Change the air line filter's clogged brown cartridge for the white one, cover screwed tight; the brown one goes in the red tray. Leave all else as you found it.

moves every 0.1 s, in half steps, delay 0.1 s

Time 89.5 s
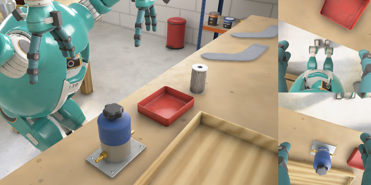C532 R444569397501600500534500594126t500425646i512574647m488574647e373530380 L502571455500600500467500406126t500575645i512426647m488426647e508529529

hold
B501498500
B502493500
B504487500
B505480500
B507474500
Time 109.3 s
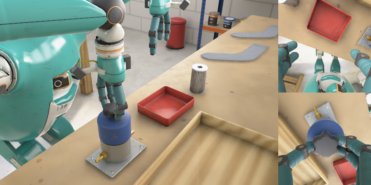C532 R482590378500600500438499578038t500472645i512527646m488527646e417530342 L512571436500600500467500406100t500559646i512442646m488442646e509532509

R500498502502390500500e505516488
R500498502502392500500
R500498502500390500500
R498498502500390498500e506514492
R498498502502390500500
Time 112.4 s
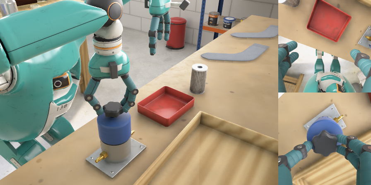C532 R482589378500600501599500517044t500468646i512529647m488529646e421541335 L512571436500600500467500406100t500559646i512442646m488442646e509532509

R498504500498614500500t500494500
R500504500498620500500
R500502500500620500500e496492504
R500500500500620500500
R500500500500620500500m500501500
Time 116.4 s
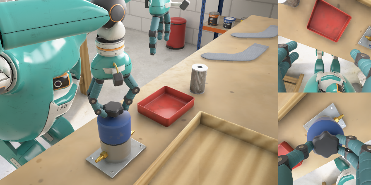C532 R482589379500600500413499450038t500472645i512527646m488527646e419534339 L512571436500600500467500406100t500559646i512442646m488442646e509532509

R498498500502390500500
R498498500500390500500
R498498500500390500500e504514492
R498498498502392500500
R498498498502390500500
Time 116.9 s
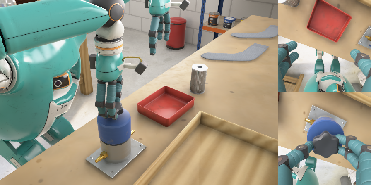C532 R482589379499600499498499400038t500472645i512527646m488526646e420538337 L512571436500600500467500406100t500559646i512442646m488442646e509532509

R498498498502390500500
R498496498502390500500e502512494
R498496498502390500500
R500494498502390500500
R500494498502390500500
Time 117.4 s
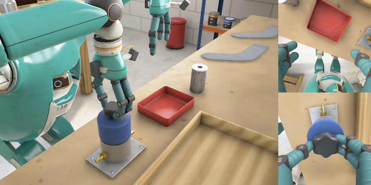C532 R481589379500600500584500446038t500472645i512527646m488526646e420540336 L512571436500600500467500406100t500559646i512442646m488442646e509532509

R500492498502392500500e506512494
R500492498502394502500e508512496
R500492498502404502500e506508498
R500490500500442500500
R500492500500478500500
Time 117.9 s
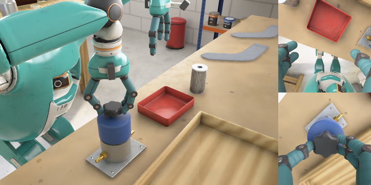C532 R481589378500600500594500535038t500472645i512527646m488526646e421543334 L512571436500600500467500406100t500559646i512442646m488442646e509532509

hold
hold
R502492500t500526491i500480494m500480494
R502494502500502502500t500509498i500493499m500493499
Rt500499500i500501500m500501500
R502494502500508500500t500498500i500502500m500502500
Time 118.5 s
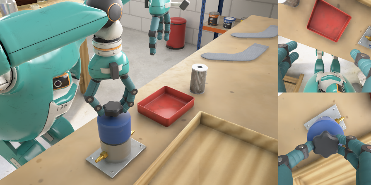C532 R481589378500600501592500539039t500471646i512527647m488527646e421543335 L512571436500600500467500406100t500559646i512442646m488442646e509532509

R500498502498544500500t500498500i500504500m500503500
R500504500498582502500t500498500i500504500m500504500
R500506500500602502500t500494499i500508500m500508500e498496502
R500504500500612500500t500494500i500508500
R500502500498614500500i500505500
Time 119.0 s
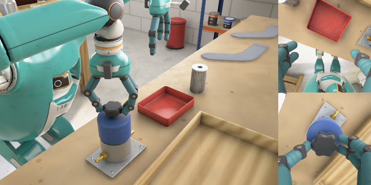C532 R482589379500600501597500478051t500465645i512534647m488533646e421541335 L512571436500600500467500406100t500559646i512442646m488442646e509532509

R500500502498614500500m500503500e498490504
R500500502500616500500
R500502500500616500500
R500500500500616500500e496492504
R500500500498614500500
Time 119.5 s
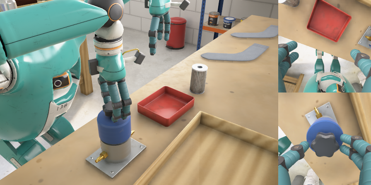C532 R482589379500600500527500404058t500462646i512537647m488537646e420538337 L512571436500600500467500406100t500559646i512442646m488442646e509532509

R502500500498614502500
R502500500500614500500e498490506
R500500500500616500500
R500500498498616500500
R500500500498616500500e496490506
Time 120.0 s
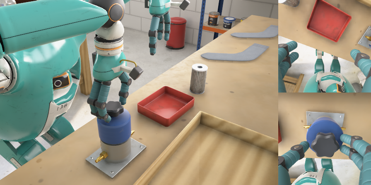C532 R482589379500600500428500431058t500462646i512537647m488537646e419535339 L512571436500600500467500406100t500559646i512442646m488442646e509532509

R500500500500616500500
R500500498500614500500
R500498498498612500500
R500500500498608502500e496490508
R500500500500598500500t500504500i500496500m500496500
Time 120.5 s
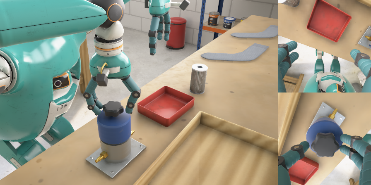C532 R482589378500600500402500519058t500462646i512537647m488537646e417532340 L512571436500600500467500406100t500559646i512442646m488442646e509532509

R500500500500562500500t500512500i500488500m500488500
R500498500500522500500t500512500i500488500
Rt500511500i500489500m500489500
Rt500506498i500498499m500498499
Rt500519493i500489496m500489496
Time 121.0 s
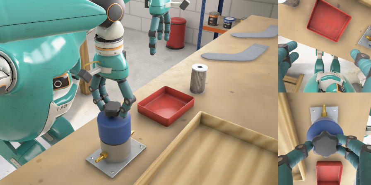C532 R482589378500600500422500562041t500470647i512528647m488528647e417531341 L512571436500600500467500406100t500559646i512442646m488442646e509532509

R500502500500492500500t500531486i500479492m500480492
R500500502500456500500t500532485i500478492m500478492
R500498502500418500500t500534485i500474491m500474492
R500498502500398500500e508514490
R500498502502392500500
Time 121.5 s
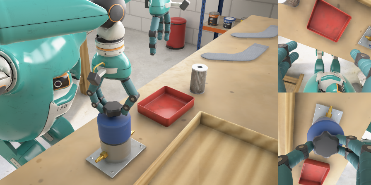C532 R482589378500600500401500517038t500472645i512527646m488527646e418532340 L512571436500600500467500406100t500559646i512442646m488442646e509532509

R498498502502390500500
R498498502502390498500
R498498502500390498500e504514492
R498498502500390498500
R498498500502392500500
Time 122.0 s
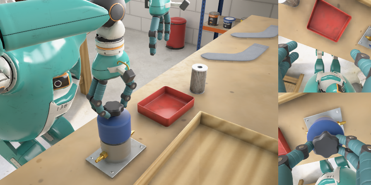C532 R482589379500600500435500424038t500472645i512527646m488527646e420536338 L512571436500600500467500406100t500559646i512442646m488442646e509532509

R498498500502390500500e502512492
R498498500502390498500
R496498500502392498500
R498498498502392500500e504514492
R498498498502390500500
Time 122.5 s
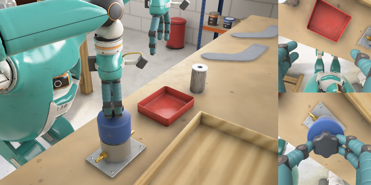C532 R481589379500600499530500405038t500472645i512527646m488527646e420538337 L512571436500600500467500406100t500559646i512442646m488442646e509532509

R498498498502390500500
R498496498502392500500
R498494498502390502500e504512494
R500494498502390502500
R500492498502394502500
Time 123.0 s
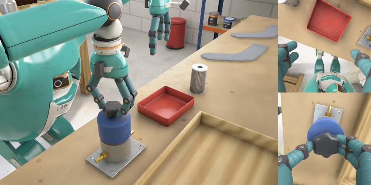C532 R481589379500600500597500477038t500472645i512527646m488527646e421541335 L512571436500600500467500406100t500559646i512442646m488442646e509532509

R500490498502404500500
R500494498502440502500
R500498500500478502500
hold
R498500500500500500500
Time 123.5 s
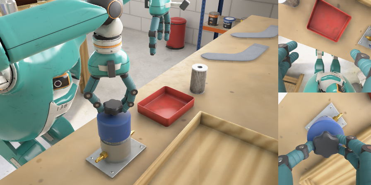C532 R481588378500600500597500523038t500472645i512527646m488527646e421541335 L512571436500600500467500406100t500559646i512442646m488442646e509532509

hold
hold
R500490500 Lt500495500i500505500m500505500
R500480500e504500502 L500500498t500487500i500513500m500513500
R498464502e506496506 L494502490i500513500m500513500
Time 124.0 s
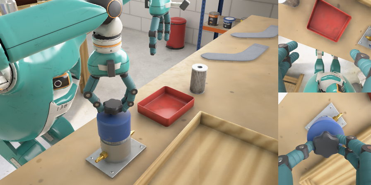C532 R481586378500600500597500523038t500472645i512527646m488527646e421541335 L512571436500600500467500406090t500554646i512447646m488447646e509532509

R500452500 L487506481i500506500m500506500
R500438496 L478512461t500501500
R498432490500502500500 L472516443t500499500i500507500m500507500
R486444465500514500500 L461522428t500504499i500503500m500503500
R475460437500528500500t500533486m500474490 L454524416t500498499e485498421
